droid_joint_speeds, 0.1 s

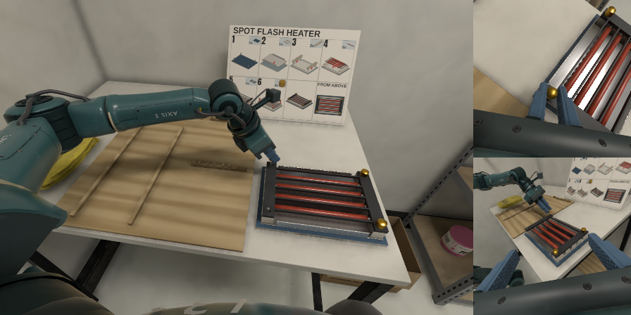R joints 17 33 17 109 -78 93 -47, 436 -244 196, 29 91 -31, 95 -30 0, 110. L joints 71 49 -77 103 -105 57 5, 535 140 78, 37 -42 -83, -74 -67 1, 17. Torso joints 339. Base. Camera 104 36 472, 66 31 -68, 43 -90 0

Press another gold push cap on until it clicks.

[0.00, 0.00, 0.00, 0.00, 0.00, 0.00, 0.00, 0.00, -0.04, 0.00, -0.01, -0.01, -0.03, -0.04, -0.01, 1.00, 0.000, 0.000, 0.000, 0.00]
